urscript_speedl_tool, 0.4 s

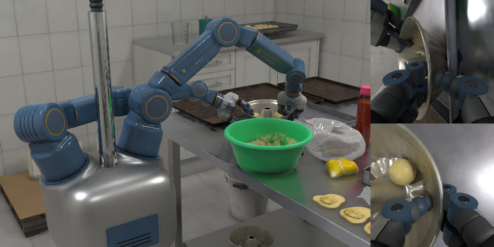R 390 578 1787, 4 89 46, 93 14 -35, 0, tips 0 -10 114, 16 9 120, -15 7 119. L 220 571 1779, 87 48 13, -44 86 -25, 1, tips 0 14 114, 14 -11 120, -16 -9 119. Camera 638, -1 32 95, 100 2 0

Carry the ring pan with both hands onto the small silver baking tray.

speedl(in_tool([0.000, 0.000, 0.000, 0.00, 0.00, 0.00]), a=5) # right
rq_move(255) # right
set_thumb([0.000, -0.002, 0.004]) # right
set_index([0.000, 0.000, 0.000]) # right
set_middle([0.005, 0.000, 0.000]) # right
speedl(in_tool([0.000, -0.002, -0.001, 0.00, 0.00, 0.00]), a=5) # left
rq_move(235) # left
set_thumb([0.000, 0.020, 0.007]) # left
set_index([-0.002, -0.024, 0.002]) # left
set_middle([-0.001, -0.022, -0.001]) # left
